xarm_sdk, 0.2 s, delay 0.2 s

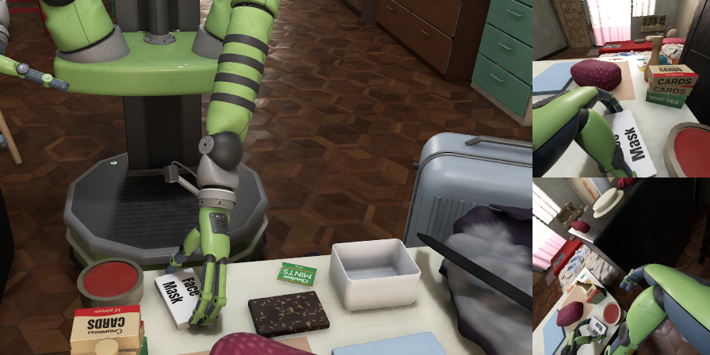R 614 -227 272, 50 72 -49, 59 -69 -41, 118, tips 15 -28 141, 23 110 144, 6 110 144. L 811 4 19, 13 -42 -90, -96 -29 0, 116, tips 15 26 141, 23 -105 144, 6 -105 143. Camera 1528 -27 679, -84 19 -51, 19 98 5
right.set_servo_cartesian([613.9, -227.0, 271.8, -139.8, -50.4, 7.4])
right.set_gripper_position(850)
right.move_thumb(15.1, -27.7, 140.8)
right.move_index(23.2, 110.2, 143.8)
right.move_middle(6.2, 110.4, 143.8)
left.set_servo_cartesian([811.4, 3.6, 18.5, -180.0, -26.3, -73.4])
left.set_gripper_position(835)
left.move_thumb(15.3, 26.2, 141.0)
left.move_index(23.2, -104.7, 143.7)
left.move_middle(6.3, -105.1, 143.4)

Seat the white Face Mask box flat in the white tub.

right.set_servo_cartesian([613.9, -226.9, 271.8, -139.8, -50.4, 7.5])
left.set_servo_cartesian([811.2, 3.6, 18.3, -180.0, -26.3, -73.3])
left.set_gripper_position(727)
left.move_thumb(15.4, 18.5, 144.5)
left.move_index(22.3, -100.4, 145.4)
left.move_middle(6.3, -102.0, 144.1)
